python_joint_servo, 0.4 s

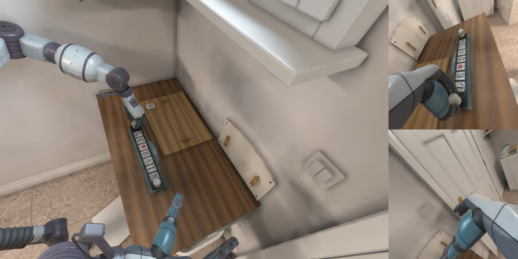R joints 64 53 -18 141 23 -95 131, 680 -275 423, 80 46 -40, 46 -88 -10, 119, tips 21 -14 152, 30 130 154, 6 130 155. L joints 111 73 -99 108 94 -52 -27, 631 371 69, -11 18 -98, -53 83 21, 24, tips 21 -35 152, 34 -80 155, 8 -79 154. Torso joints 433. Base. Camera 590 -335 855, 32 54 -78, 91 -41 9
right.servo_j([1.118, 0.927, -0.310, 2.459, 0.405, -1.651, 2.292])
right.gripper.move(0.119)
right.move_thumb(0.021, -0.014, 0.152)
right.move_index(0.030, 0.130, 0.154)
right.move_middle(0.006, 0.130, 0.155)
left.servo_j([1.931, 1.276, -1.736, 1.880, 1.643, -0.910, -0.471])
left.gripper.move(0.024)
left.move_thumb(0.021, -0.035, 0.152)
left.move_index(0.034, -0.080, 0.155)
left.move_middle(0.008, -0.079, 0.154)
torso.move(0.433)
base.move(0.000, 0.000, 0.000)

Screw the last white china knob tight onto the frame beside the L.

right.servo_j([1.126, 0.926, -0.308, 2.460, 0.410, -1.656, 2.290])
left.servo_j([1.940, 1.172, -1.719, 1.744, 1.917, -1.202, -1.325])
left.gripper.move(0.009)
left.move_thumb(0.024, -0.057, 0.146)
left.move_index(0.032, -0.066, 0.151)
left.move_middle(0.008, -0.069, 0.150)
torso.move(0.431)
